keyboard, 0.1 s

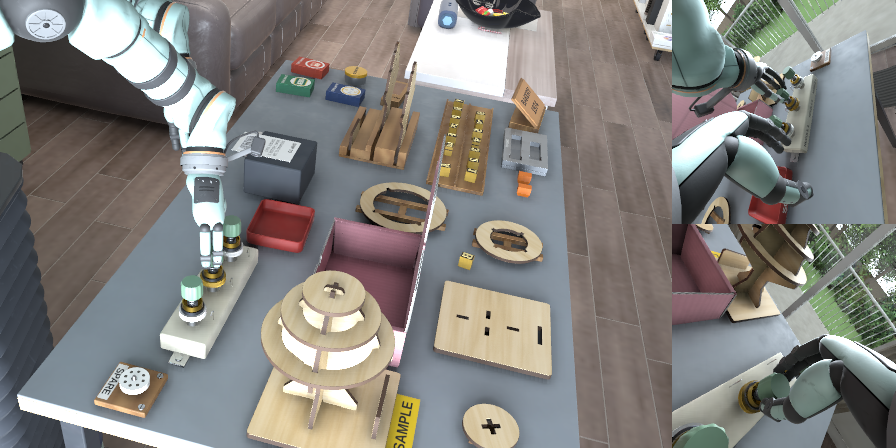R -117 634 782, 0 100 0, 11 0 -99, 28, tips 13 18 104, 20 59 105, 5 60 105. L -190 584 970, 0 100 0, -52 0 85, 47, tips 13 -9 104, 20 -69 105, 5 -69 105. Camera 732, 6 58 81, 99 -10 0

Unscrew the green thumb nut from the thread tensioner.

R> s1 q1 x3 thumb 0 -2 0 index 0 -1 0 middle 0 -2 0
